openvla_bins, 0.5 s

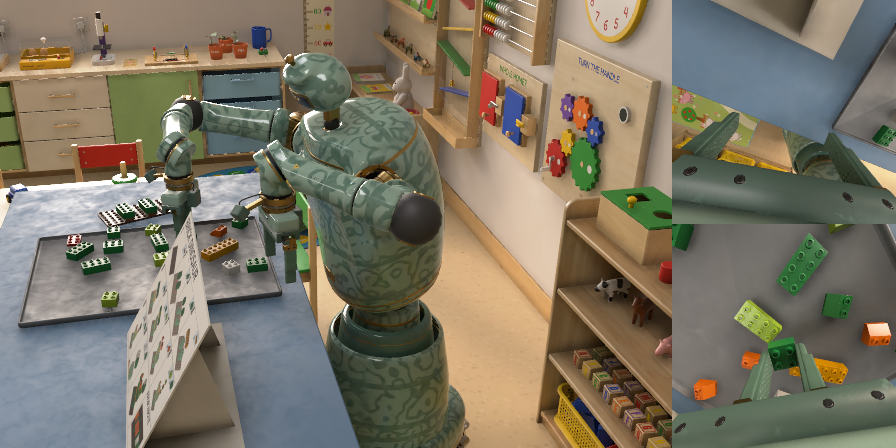R -365 21 1871, 1 90 43, 26 -41 87, 31. L -111 77 1542, 0 90 43, -39 -39 83, 110. Base. Camera 893, 0 -90 -43

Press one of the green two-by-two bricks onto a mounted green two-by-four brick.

84 92 202 126 73 102 48 128 128 128 128 128 128 255 128 128 128
